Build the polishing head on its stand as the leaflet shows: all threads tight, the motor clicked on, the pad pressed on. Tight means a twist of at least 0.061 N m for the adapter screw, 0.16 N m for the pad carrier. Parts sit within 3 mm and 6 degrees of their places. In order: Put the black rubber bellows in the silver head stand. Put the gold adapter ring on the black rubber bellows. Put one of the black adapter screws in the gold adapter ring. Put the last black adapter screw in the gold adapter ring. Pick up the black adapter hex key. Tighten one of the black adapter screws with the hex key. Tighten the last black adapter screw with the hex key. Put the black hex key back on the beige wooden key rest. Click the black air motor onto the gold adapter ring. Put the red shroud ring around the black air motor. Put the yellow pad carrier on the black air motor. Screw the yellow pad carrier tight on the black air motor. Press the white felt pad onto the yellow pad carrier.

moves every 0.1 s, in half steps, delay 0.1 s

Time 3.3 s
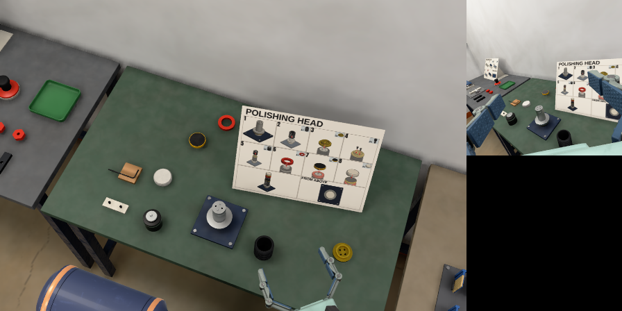C562 R531808350466509594594496534138e478764263

hold
B500502500
B499506500
B497513500
B495519500
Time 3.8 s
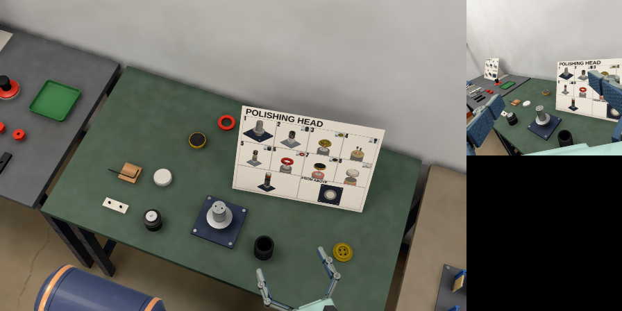C562 R529808350466509594594496534138e477764263

B494524500
B494528500
B493532500
B492534500
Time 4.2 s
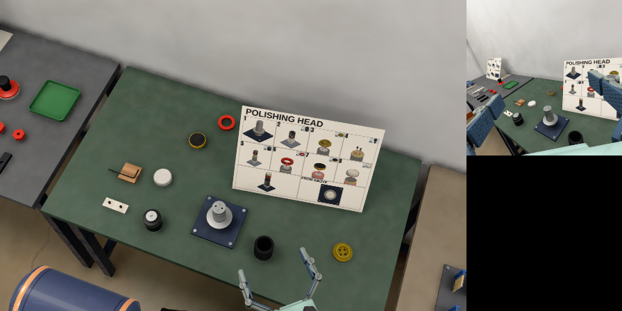C562 R517808349466509594594496534138e466764263

B492534500
B493533500
B493532500
B493529500
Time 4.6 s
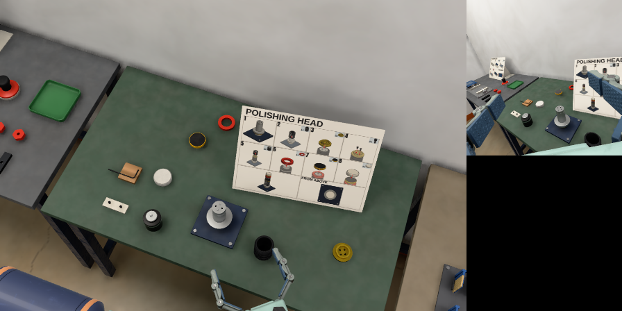C562 R502808349466509594594496534138e451764262

B494525500
B495520500
B497515500
B498509500
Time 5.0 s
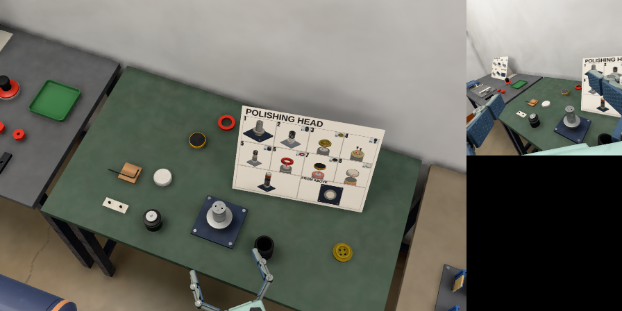C562 R491808349467509594594496534138e439764262

hold
hold
hold
hold
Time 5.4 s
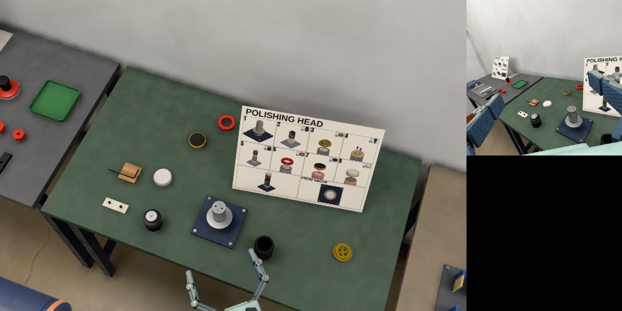C562 R490808349467509594594496534138e437764262

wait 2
R500500503
R502502509494498499500
R504504517490496498500
R504506527488494497500
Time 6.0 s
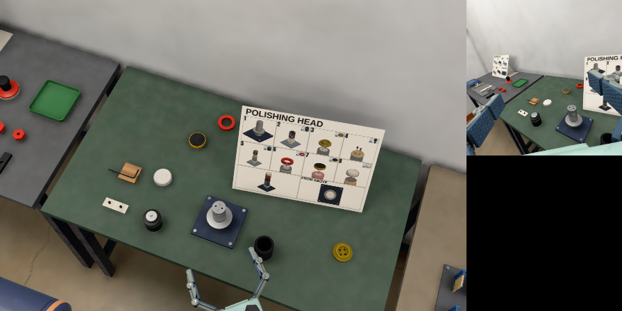C562 R490809350465511593594497535138e437763263

R505508535485494497500
R505510545481492495500
R504510553477492493500
R502512563475492492500
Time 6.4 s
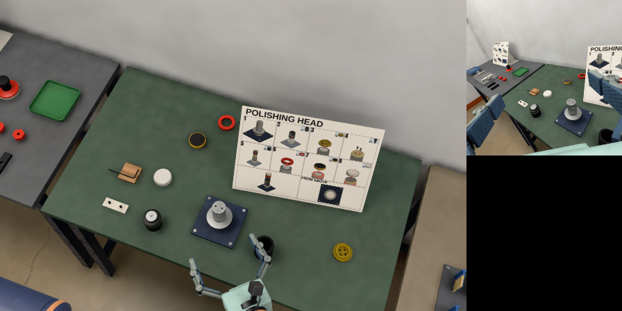C562 R490810359461525589591498541138e441759270

R499518570474492490500e510472577
R501524578473492486500e505472586
R505532586475498484500e499478588
R513540577480506485500e493484577
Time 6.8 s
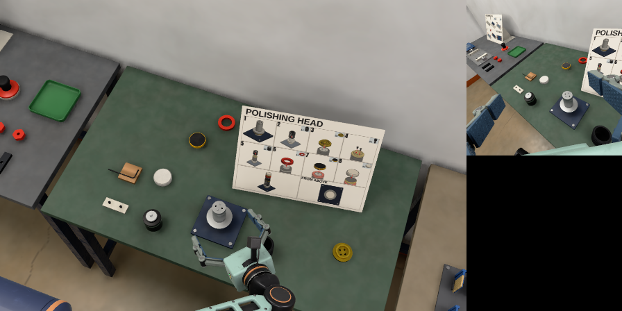C562 R490815375459546579588499547138e443753287

R524544558486512486500e492490563
R533548541490516488500e493494549
R537548527494518489500e497498538
R541552519495520491500e502498534
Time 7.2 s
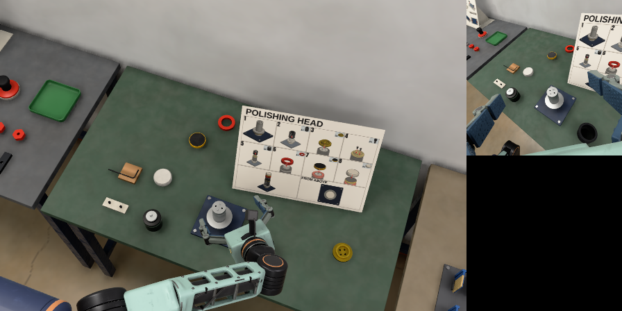C562 R496825387470558576592495540138e441750303

R541556513494520492500e508500532
R540560509492518493500
R539564504492520496500
R538566500493520498500
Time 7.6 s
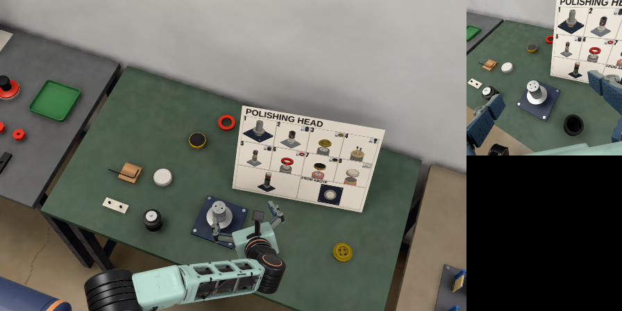C562 R505838391484563576596492527138e443750312

R538568493492520499500e526504520
R535568490492518499500e530504512
R536572484492520499500e533506509
R527568483491518502500e532506508
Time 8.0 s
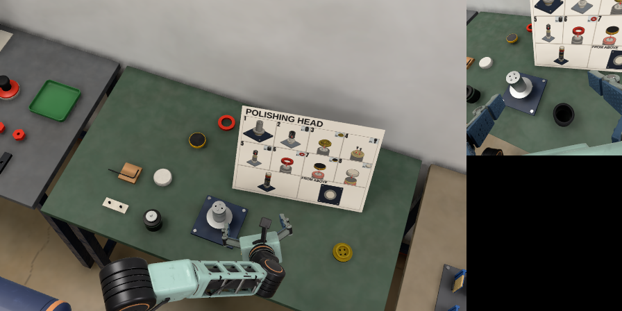C562 R512853389494567574599493514138e449751317

R522558482493516503500e531506503
R519554482494516502500e530506499
R516548482494514502500e526506497
R511544481495514504500e525506496
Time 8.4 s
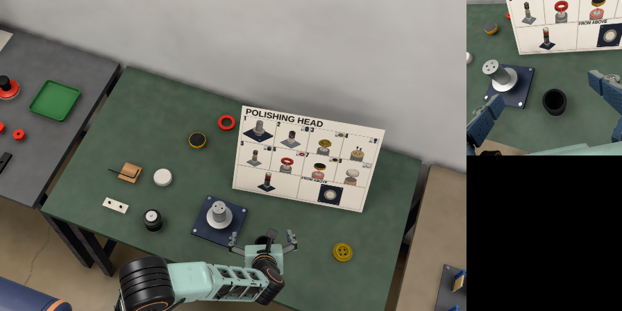C562 R517866386502571571600496502138e457753318

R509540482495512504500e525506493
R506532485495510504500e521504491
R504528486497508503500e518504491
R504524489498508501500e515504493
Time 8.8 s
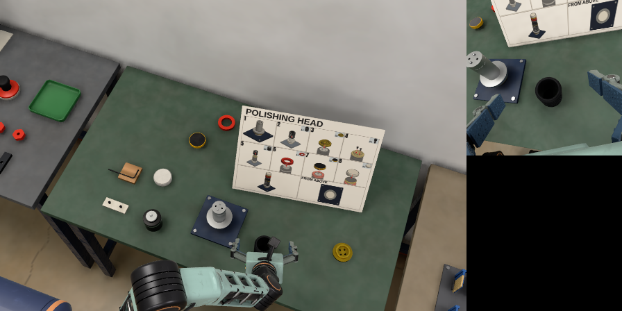C562 R519874382505573568600499493138e463754317

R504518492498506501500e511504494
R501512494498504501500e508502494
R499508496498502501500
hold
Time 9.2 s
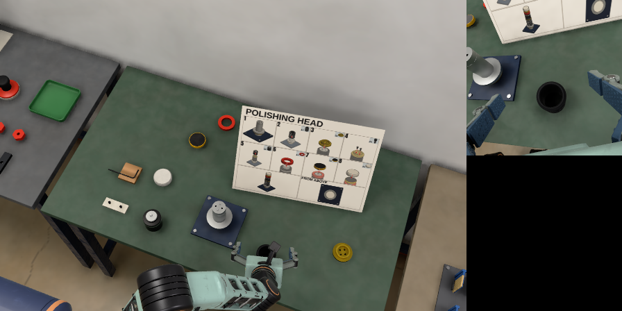C562 R520878380507574567599500489138e466755316

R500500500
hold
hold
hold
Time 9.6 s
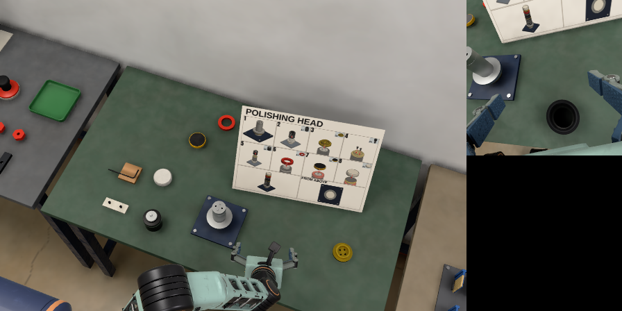C562 R520878380507574567599500490138e466755316

R504500479500500500460
R506500457500500500460
R508500440500500500460
R508502437500500500460
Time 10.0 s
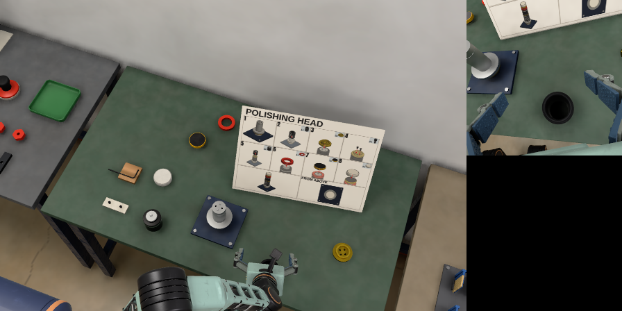C562 R521878374507574567599500490124e466755314

R507502445500500500462
R505500458
R504500476498500501500
hold
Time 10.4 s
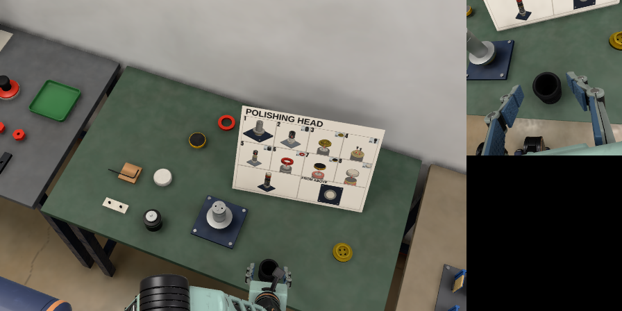C562 R522878363508574567599499489080e466755311

hold
hold
R499522508
R501544517
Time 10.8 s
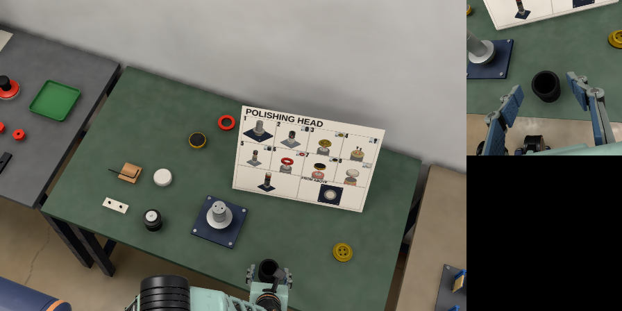C562 R523879363507574567599500489080e466755311

R502548519
R501540514
R502536512
R502530512
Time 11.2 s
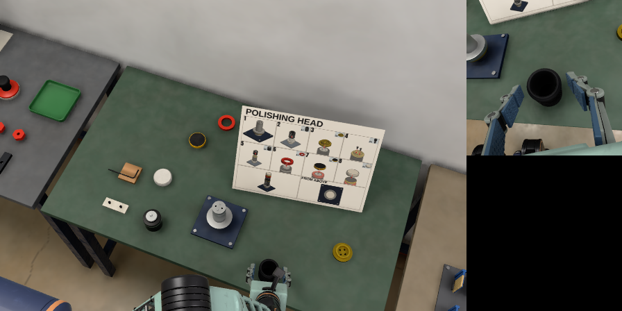C562 R523889367507574567599500490080e475759312

R501518507
hold
hold
hold
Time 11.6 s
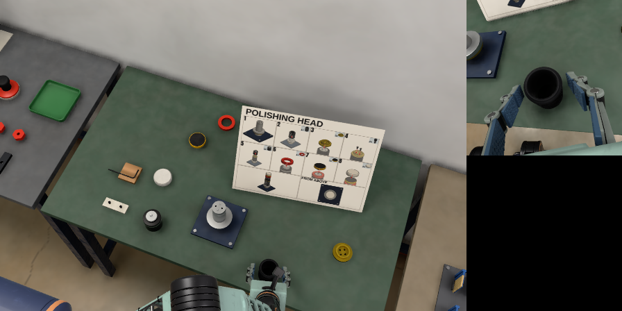C562 R523892368507574567599500489080e480761313

R500500500500500500467
hold
hold
hold
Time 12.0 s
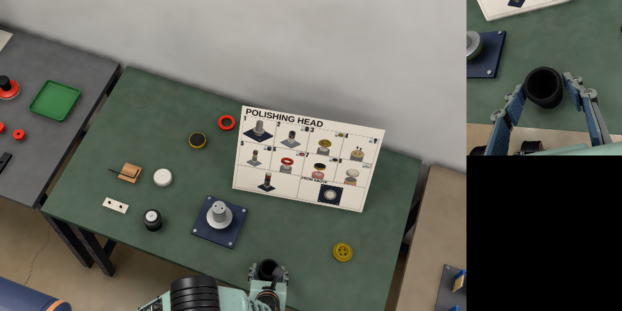C562 R523892368507574567599500489061e480761313

hold
hold
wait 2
R498476501
R495450504
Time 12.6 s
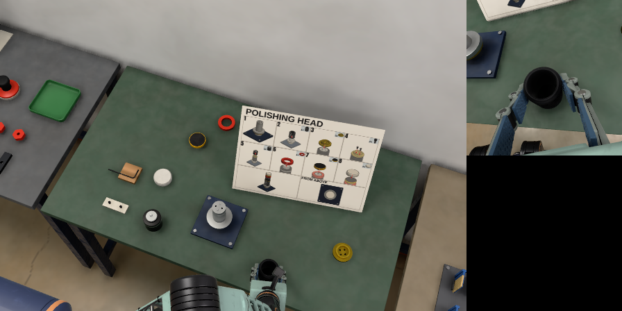C562 R523892368507574567599500489056e480761313

R482432519500496500500
R470430537500492500500
R457434552500490500500
R451440560501488502500
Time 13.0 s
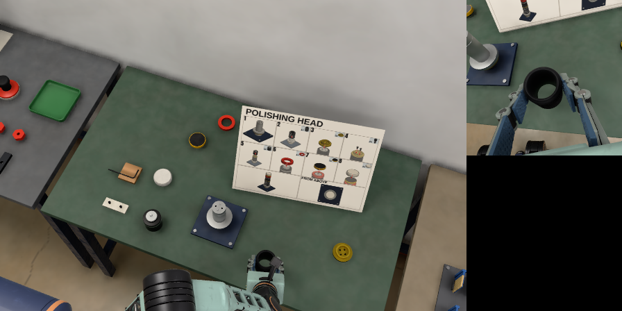C562 R519879372506574567600500492056e465755314

R447444565501488502500
R446448567500488500500
R444450565502488499500
R443450566503488500500
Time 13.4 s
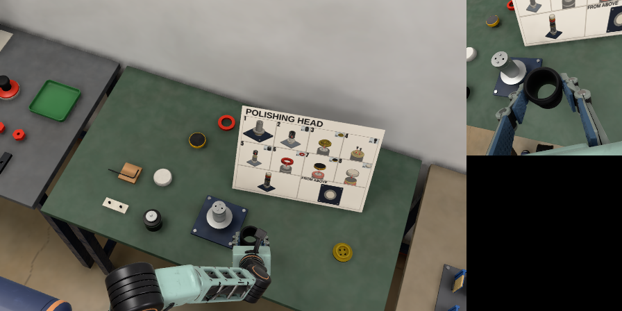C562 R507866386500575567600500501056e451751315

R444450568501488502500
R444456568500488500500
R444470568503488500500
R449488561503490500500
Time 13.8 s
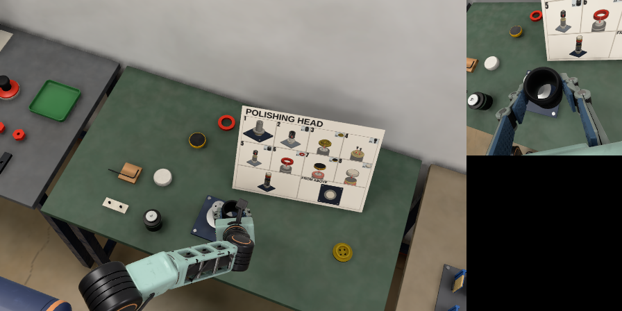C562 R494856401494575566600500510056e441750314

R466512540501492502500
R484528518
R497522505
R500508500
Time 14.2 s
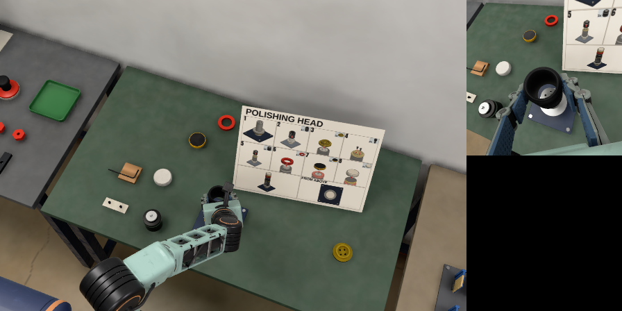C562 R486857410489574566599500516056e443750316

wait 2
R500500500
hold
R500504500
R500512500
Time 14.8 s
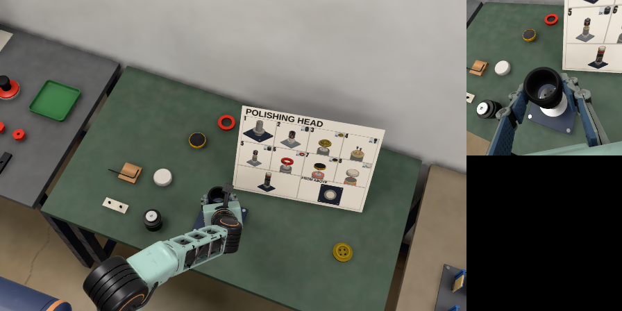C562 R486858410490574567599500515056e444750317

R500518500
R502520499
R502522499
R500526500
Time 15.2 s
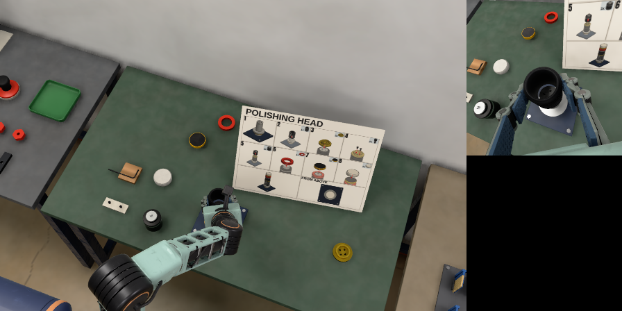C562 R486861410489574567599500515056e447751318

R498532501
R499542498
R499550498e547510514
R500552500
